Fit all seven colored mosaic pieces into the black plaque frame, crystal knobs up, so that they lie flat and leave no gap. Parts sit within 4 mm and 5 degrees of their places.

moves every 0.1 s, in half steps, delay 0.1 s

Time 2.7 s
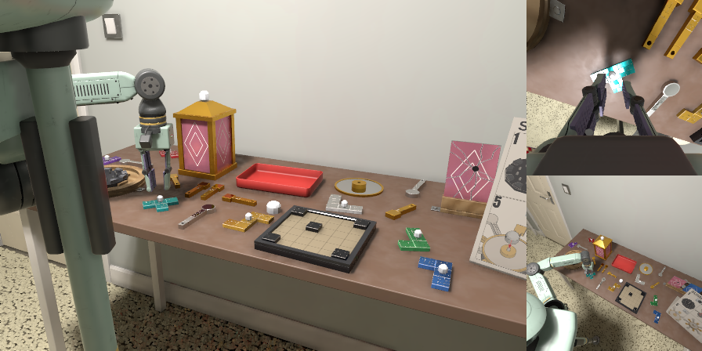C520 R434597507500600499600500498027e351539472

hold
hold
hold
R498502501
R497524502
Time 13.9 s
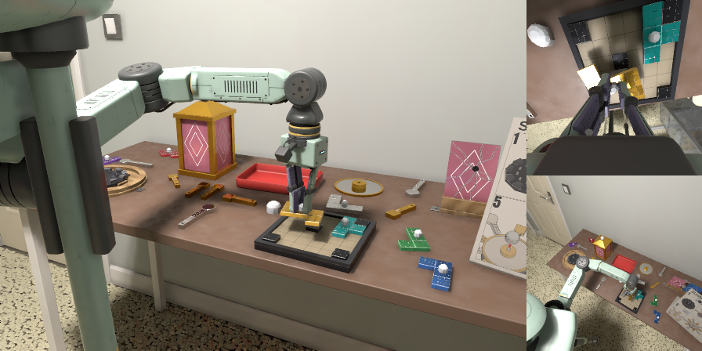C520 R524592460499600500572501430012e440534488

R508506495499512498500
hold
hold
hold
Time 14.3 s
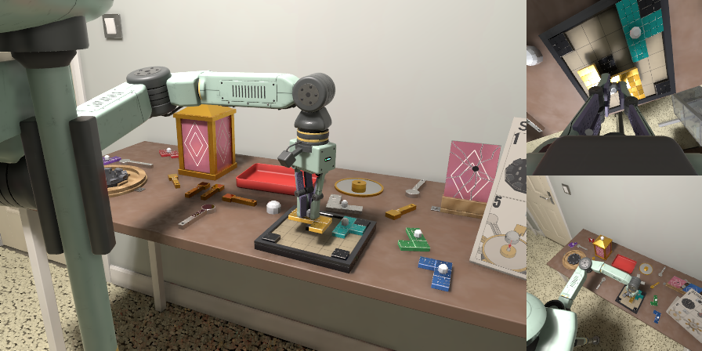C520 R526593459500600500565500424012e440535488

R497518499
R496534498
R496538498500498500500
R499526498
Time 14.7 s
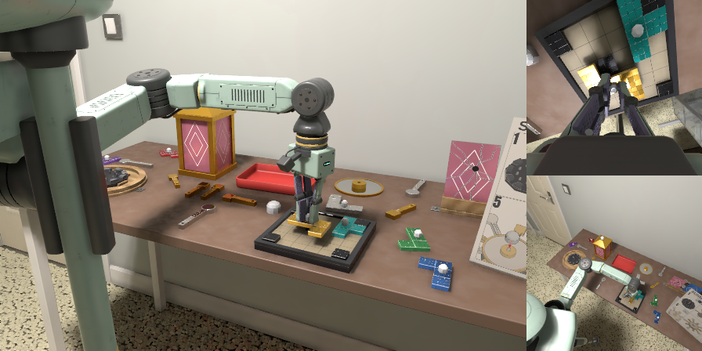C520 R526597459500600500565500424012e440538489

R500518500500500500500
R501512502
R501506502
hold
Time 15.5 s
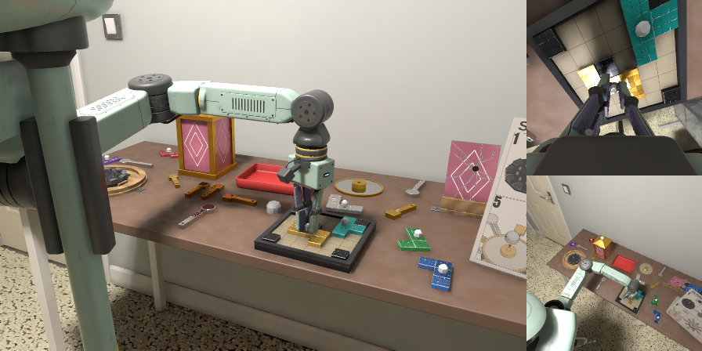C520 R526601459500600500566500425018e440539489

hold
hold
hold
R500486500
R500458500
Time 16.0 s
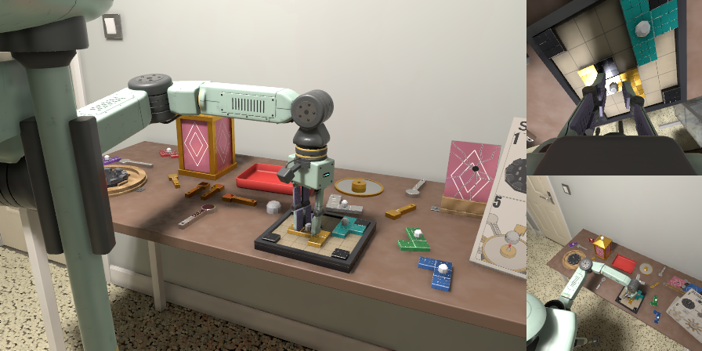C520 R526601459500600500566500425027e440539489

R508444519500510500500
R519450552500524500500
R532464582500538500500
R538472599500544500500
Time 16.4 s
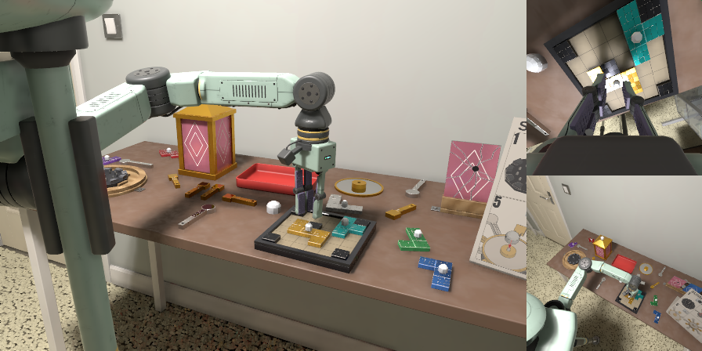C520 R528591466500600500557500418027e441535488

R537480590500540500500
R530488571503532501500
R518494546503520501500
R506498517502508499500
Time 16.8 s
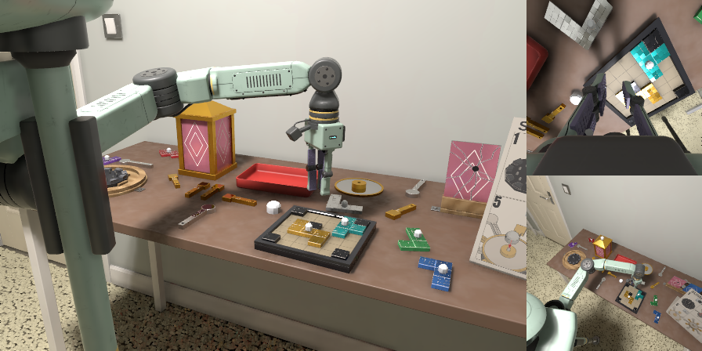C520 R535587483500600500533500406027e446536486

R502500503
hold
hold
B503501498
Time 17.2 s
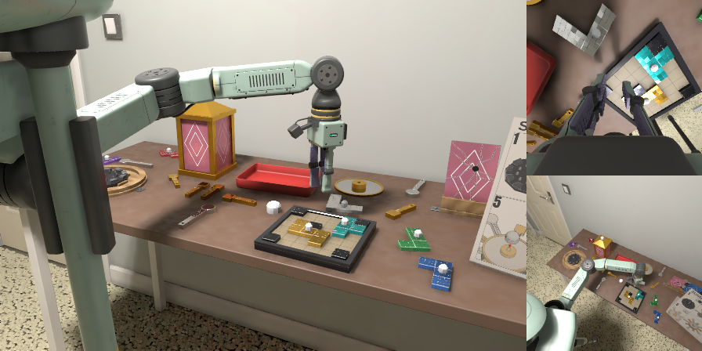C520 R536587484500600500532500405027e446536486

B513504491
B528509481
B543513472
B552516466
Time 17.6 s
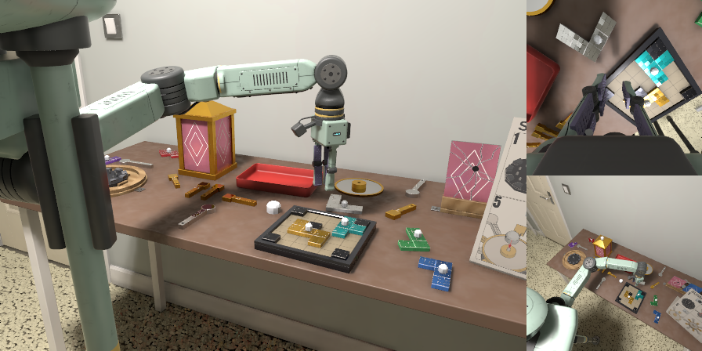C520 R539587488500600500527500404027e449536494

B557517462
R500500500 B558518461
B553516465
B544513471
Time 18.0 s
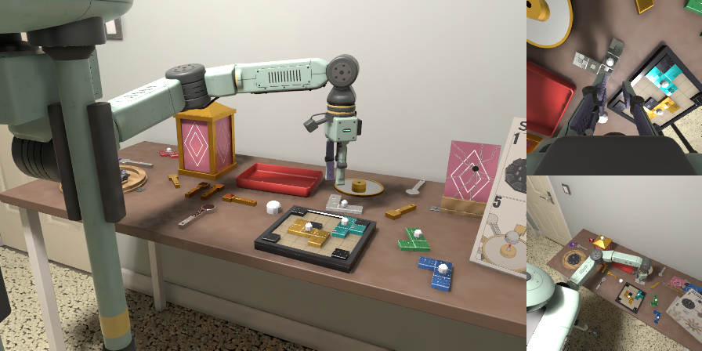C520 R548587497500600500517500401027e459536513

B531509479
B516505489
hold
hold
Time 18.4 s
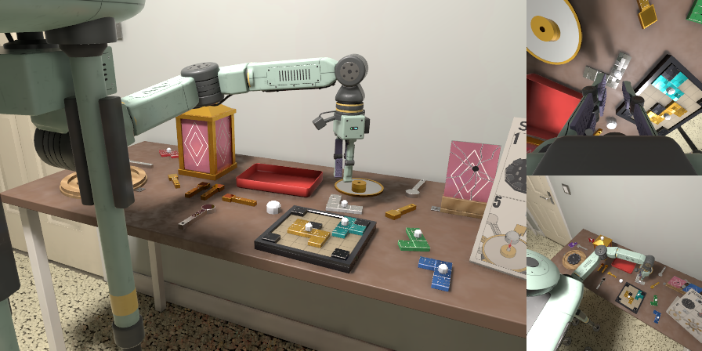C520 R551587500500600500513500401027e464536520

hold
hold
hold
hold
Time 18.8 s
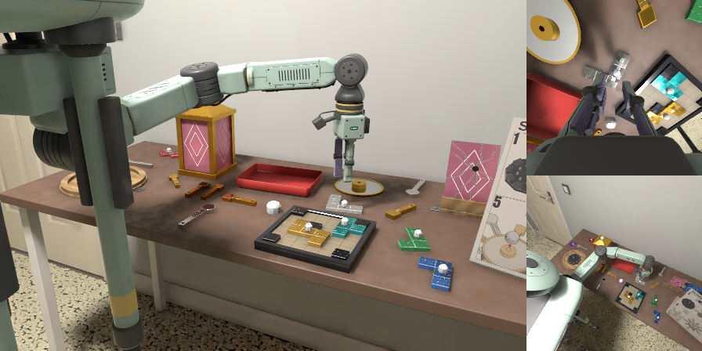C520 R551587500500600500513500401027e464536519

R500544494
R502586490500502500500
R503590492
R501560496
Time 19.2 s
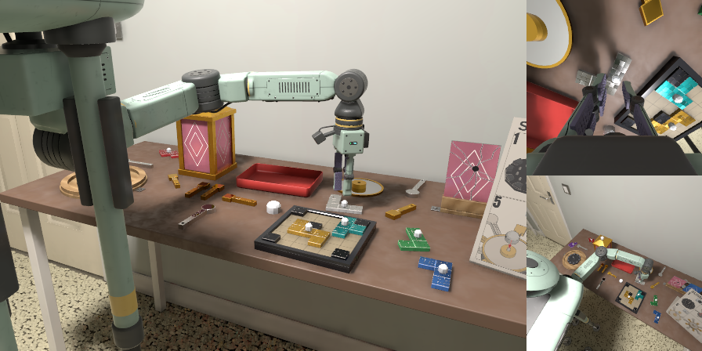C520 R552600499500600500512500401027e464542520

R499534499
R500516500
R500508500
hold
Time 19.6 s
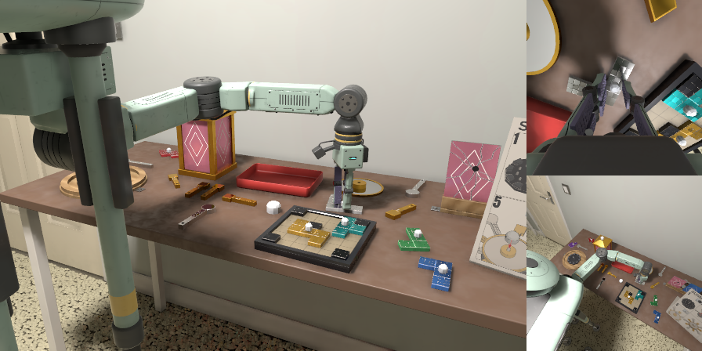C520 R552604498500600500512500401027e464544521

hold
hold
R501500501500500500473
hold
R500500500
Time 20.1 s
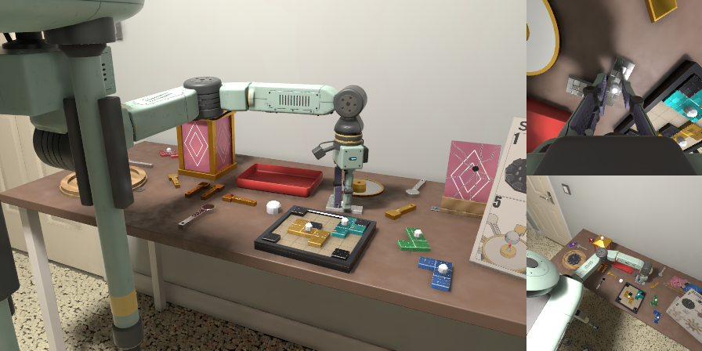C520 R552604499500600500512500401019e464544521

hold
hold
hold
hold
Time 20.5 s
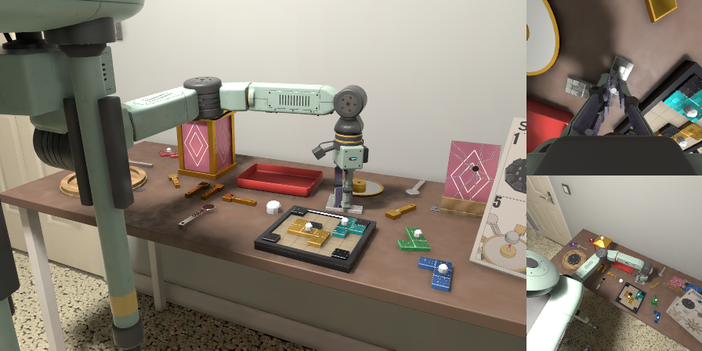C520 R552604498500600500512500401013e464544521

hold
R500486500
R500458500
R497448497500486500500
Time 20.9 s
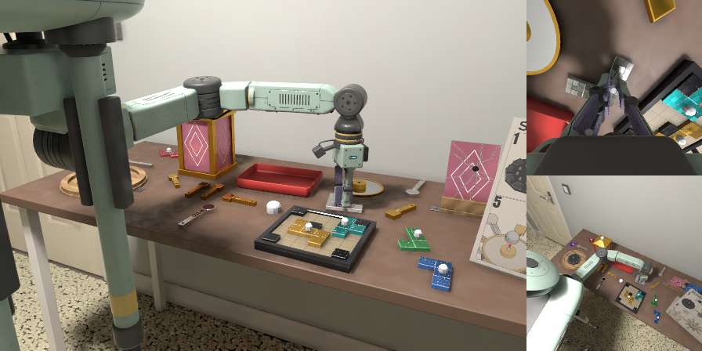C520 R552601498500600500512500401012e464543521

R494462491500460500500
R490478487499434501500
R487482484499418501500
R485482484500412500500
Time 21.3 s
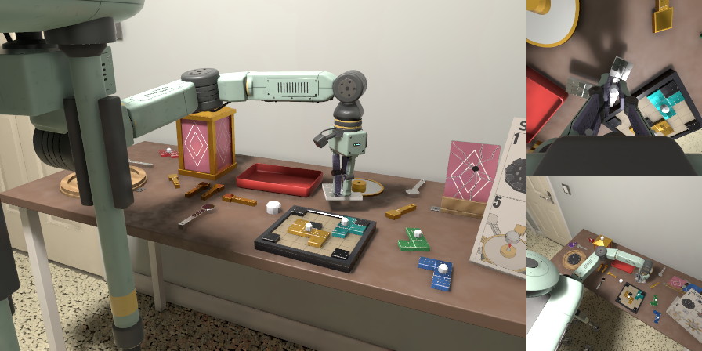C520 R550595496500600500551500414012e463538521

R485482481500412500500
R485484481500410500500
R485484479499410501500
R483488480499412501500
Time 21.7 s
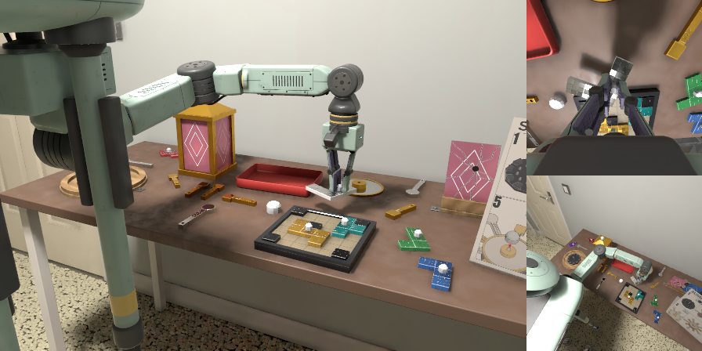C520 R547591492500600500592500462012e461534521

R483488480500410500500
R482492479500408500500
R483496477500410500500
R482498479499412501500
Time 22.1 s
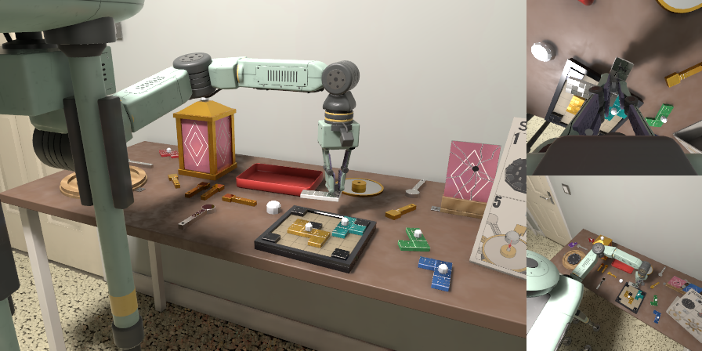C520 R543590488501600500597499526012e459530521

R482502479499412501500
R480504477500412500500
R482508476500410500500
R485508479500412500500
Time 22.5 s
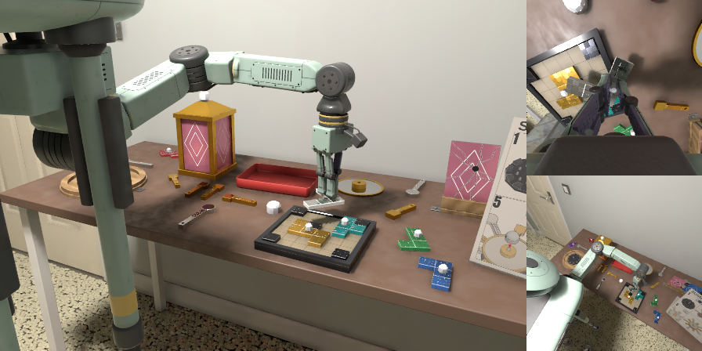C520 R539591483500600500562499578012e457525521

R485510481499414501500
R486512483499426501500
R489508489500444500500
R493504493500466500500e499508504
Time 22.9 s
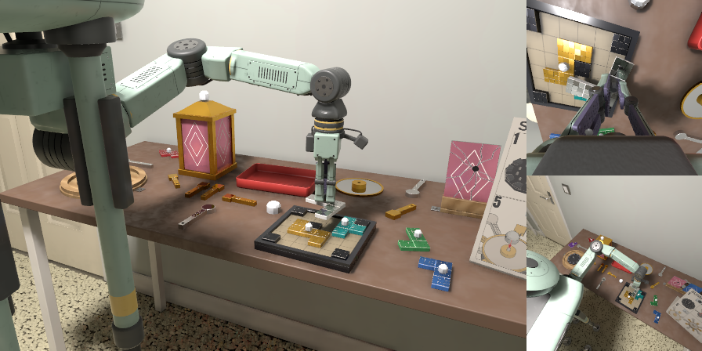C520 R536593479500600500515500599012e456522520

Re500514506
R500502500
R503500500500500500500
hold
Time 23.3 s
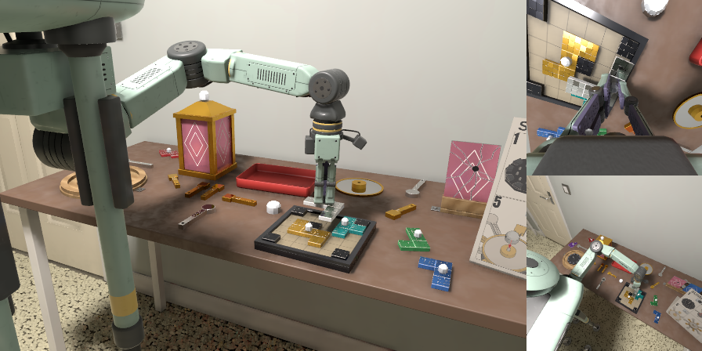C520 R536593479500600500508500600012e456524521

R500508500
R499526501
R500536500500498500500
R499532499
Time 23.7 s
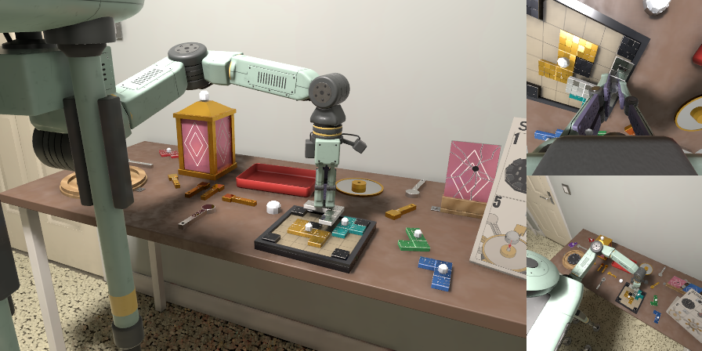C520 R536597479500600500507500600012e457526521

R500522500
R503516500
R503510500499502499500
hold
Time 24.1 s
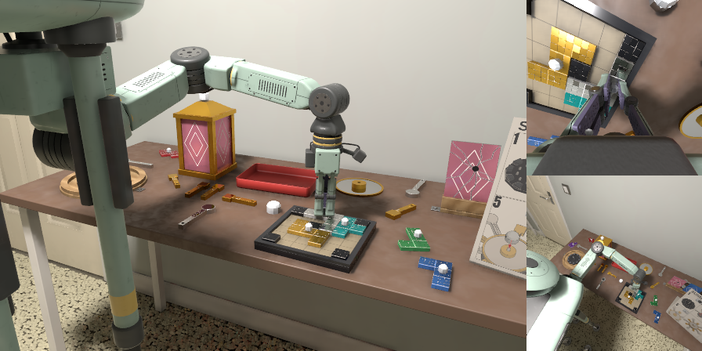C520 R537601479500600500507500600012e458528521

hold
R500502500500500500514
hold
hold
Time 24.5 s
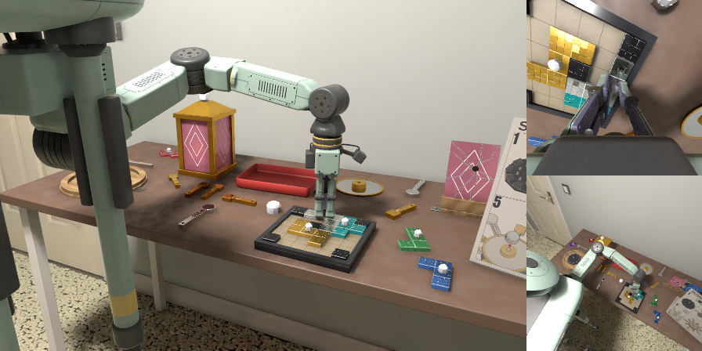C520 R537601479500600500508500600020e457528521

hold
R500496503
R499474501
R496446501
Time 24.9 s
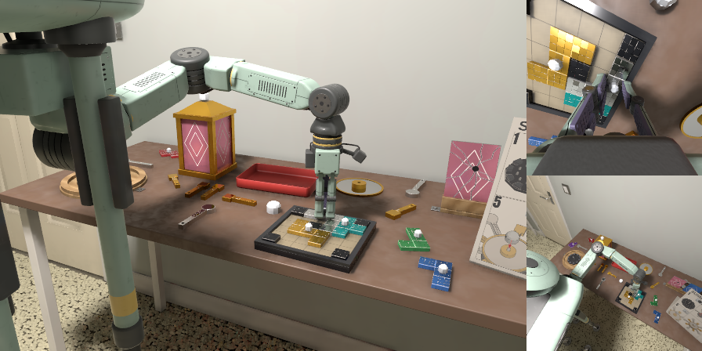C520 R536599479500600500508500600027e457527521

R475426503500504500500
R448424509500510500500e452486519
R416426517500514500500e425492532
R396438523500516500500e405488534
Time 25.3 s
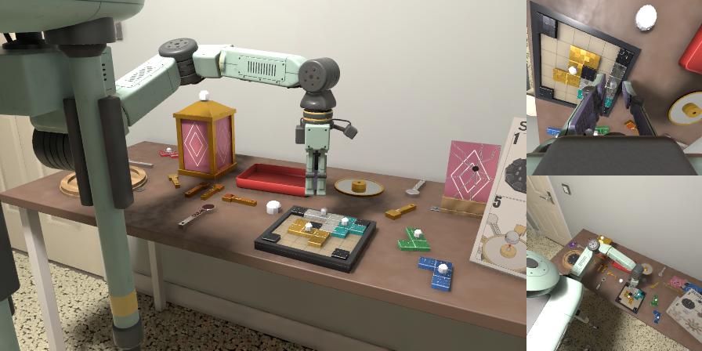C520 R527584481501600500514500599027e447523525

R379458528501516501500e386486533
R371480531501516501500
R369496535500516503500
R368500539500516503500
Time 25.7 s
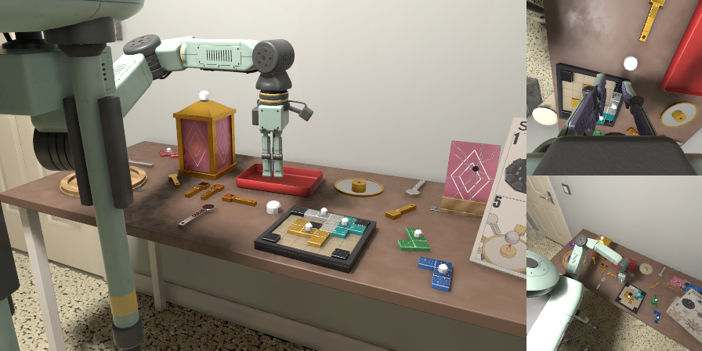C520 R501578487501600501525499597027e421521531

R369500544499516501500
R369500549499516501500e346524491
R375502552500516503500e353528478
R376502554500516503500e352534466
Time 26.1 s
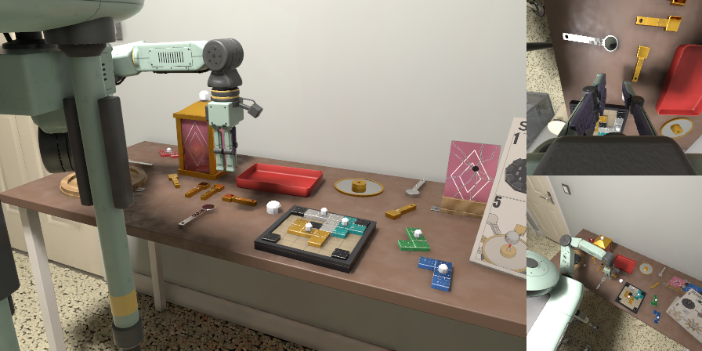C520 R474578497501600500536499593027e390527530

R378500558500516503500
R379500565500516503500e359530436
R382502568500516503500e365508416
R386502569500516503500e382492405
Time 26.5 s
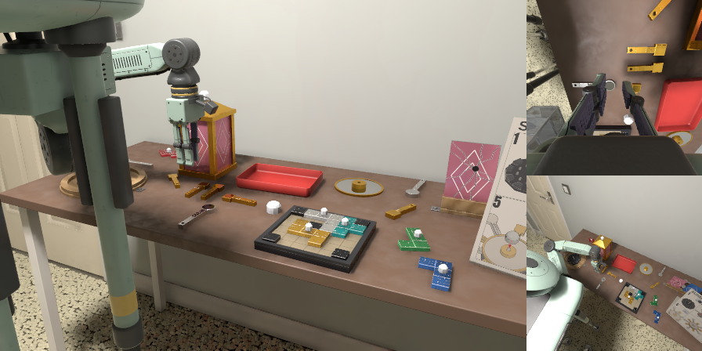C520 R450578510501600500546500589027e360533517

R386500575500516503500e396494403
R390500579500516503500e418488407
R390500585501516501500e433500417
R396500585501516501500e453496432
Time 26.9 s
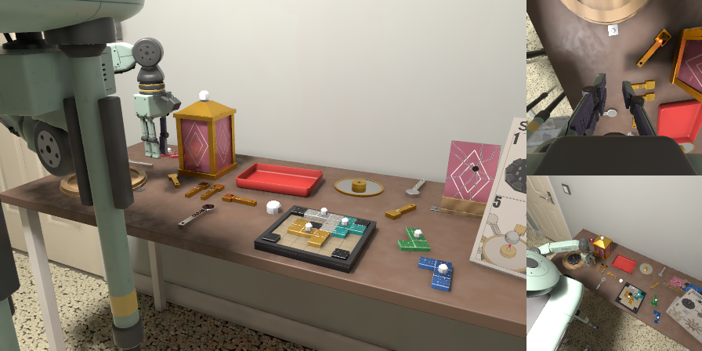C520 R427578526501600500556500583027e342532498

R399500591501516501500e465494444
R400500595501516501500e478500463
R406500595501516501500e489500480
R410502599501516501500e499484490
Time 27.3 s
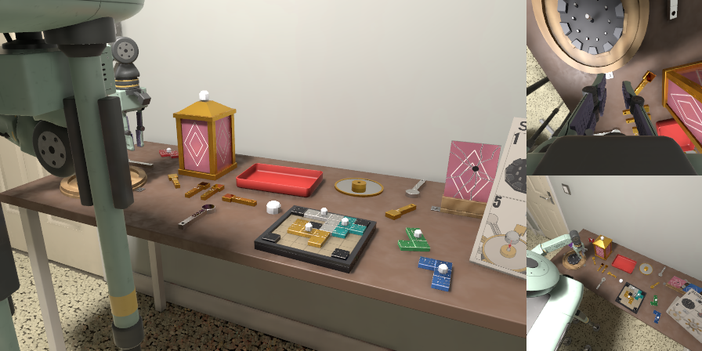C520 R406578545501600499565500576027e336533489

R411500604501516501500e507490507
R414500606501516501500e511502520
R418502611501516501500
R422504609503516503500
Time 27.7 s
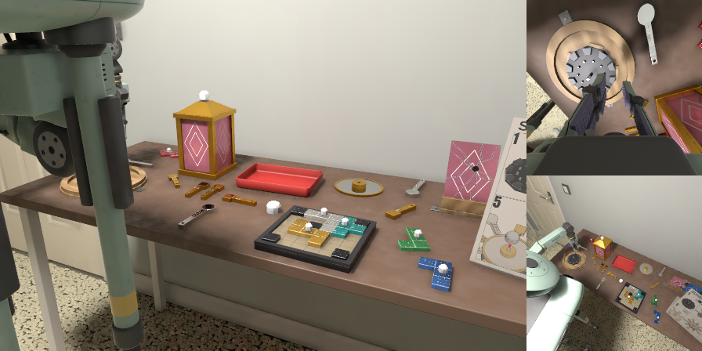C520 R388578566501600499574500568027e339532493

R427514611501516501500
R431530610503516500500
R447558594504516501500
R460580573503514503500
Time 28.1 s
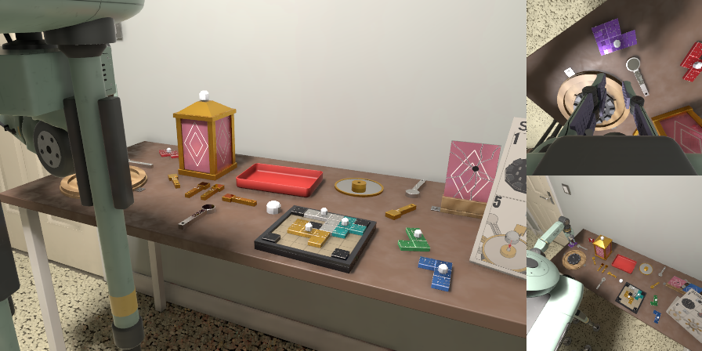C520 R373584588501600499581500559027e345537503

R475580549503512503500
R487560530
R496532513503504500500
R500512506501502501500
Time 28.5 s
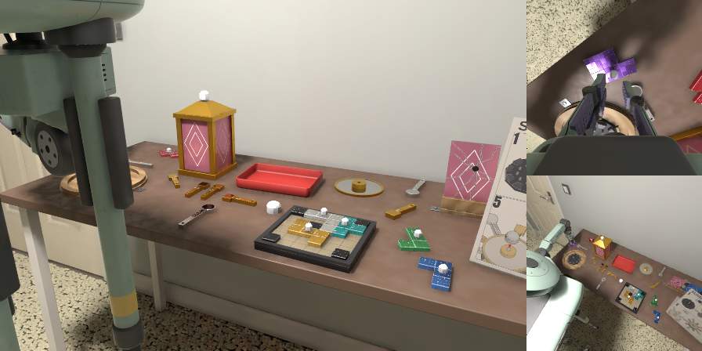C520 R370596595501600499584500554027e348543508

R501502501
hold
hold
R496508504
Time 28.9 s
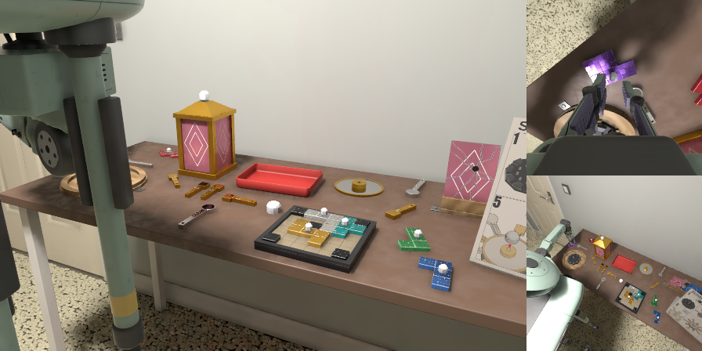C520 R370596595500600500584500553027e348543508

R494516508
R496530507
R499538504
R500532500
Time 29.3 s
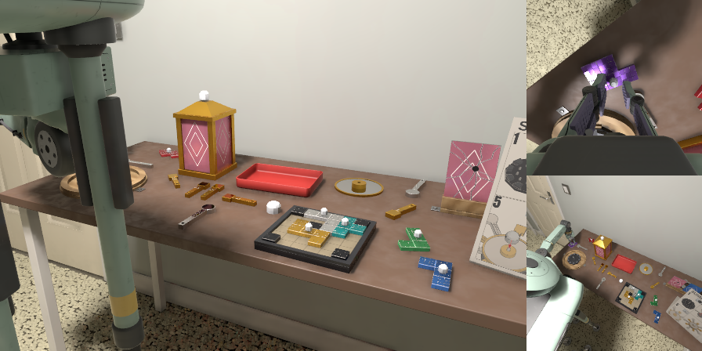C520 R369602596500600500584500554027e348546508

R500518500
R500508500
hold
hold
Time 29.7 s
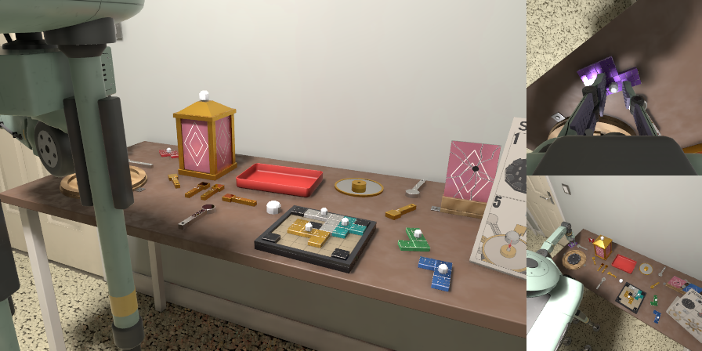C520 R369604596500600500584500554027e348547508

R500500500500500500473
hold
hold
hold
hold
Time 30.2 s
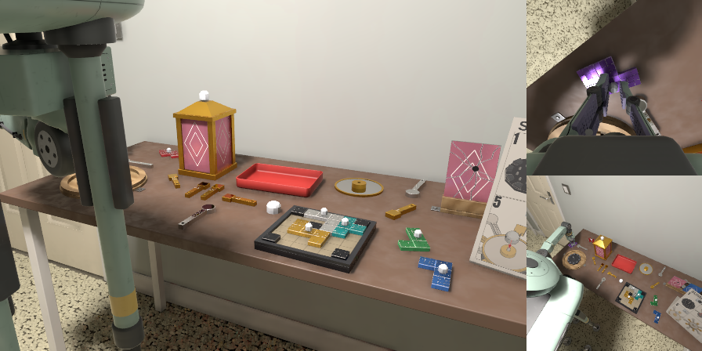C520 R369604596500600500584500554013e348547508

hold
R500496500
R500472500
R503444497
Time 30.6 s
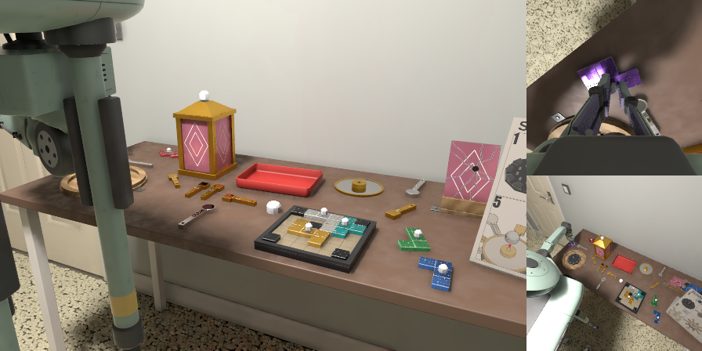C520 R369604596500600500584500554012e348546508

R519422485
R537412469500498500500
R559412451
R576422437499498499500
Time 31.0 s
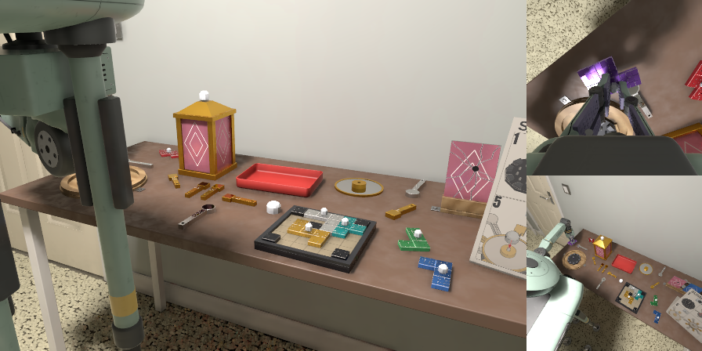C520 R374588592500600501584500554012e347537505

R593448423499498499500
R600472416
R606490411499498499500
R606496411499496499500
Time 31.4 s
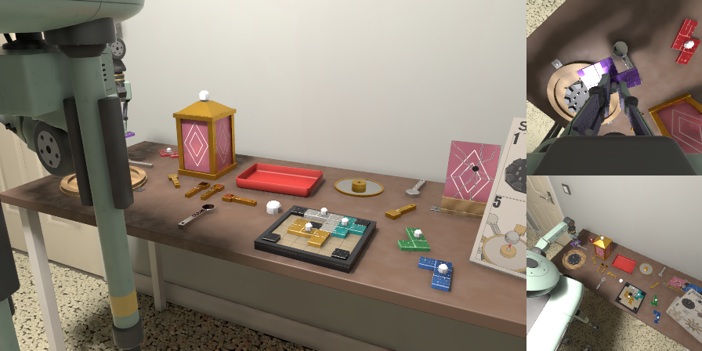C520 R393578576500600501583500555012e344532501

R609500411
R609500411
R607500412497498500500
R609500411
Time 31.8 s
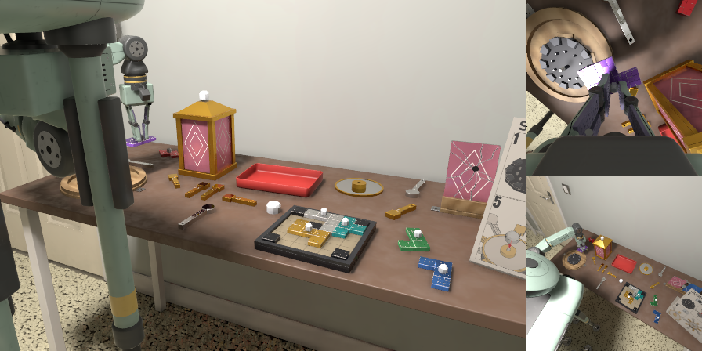C520 R415578558500600501582500557012e346529502

R610500409499498499500
R609500411497496497500
R604500412
R610500409499498499500
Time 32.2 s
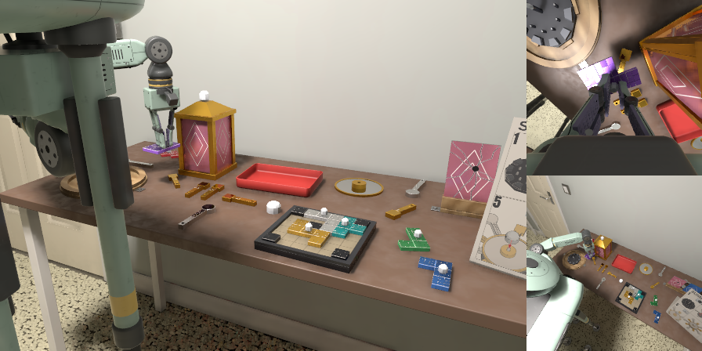C520 R437578540499600500581500559012e355524509

R609500411
R609500411499498499500e581490558
R609500411e595504563
R609502411499496499500e608500559
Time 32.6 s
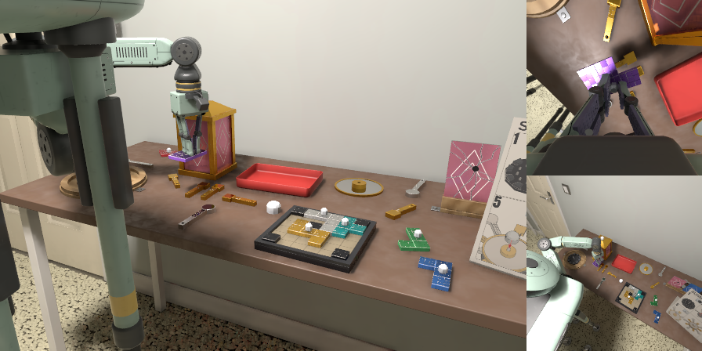C520 R459578521499600500580501560012e372520520

R609502411e621510558
R610500409500498497500e630504547
R607500412e634502534
R606500414499498499500e641508524
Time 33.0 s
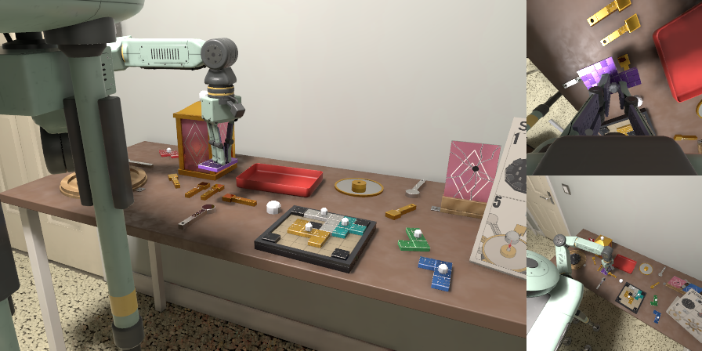C520 R481578503499600501579500561012e399520529

R609500411499496499500e648504512
R607500412e642490493
R609498411500498497500e646508486
R607500412e643524478
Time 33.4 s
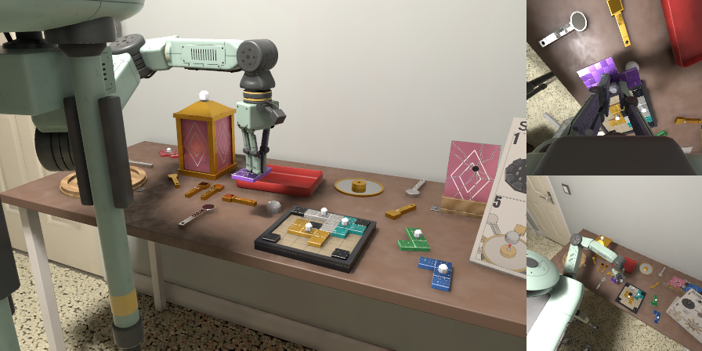C520 R503578485499600500578500562012e430521529

R609502411499498499500
R607502412
R603504414500496497500
R604514415
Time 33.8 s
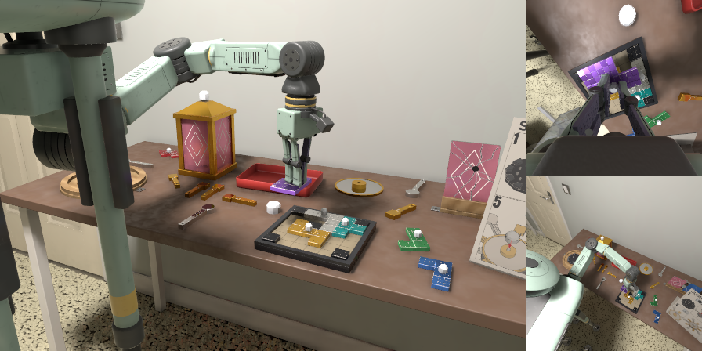C520 R526578466499600500577501563012e458522519

R594540425
R580562436499498499500
R554564458
R533554476
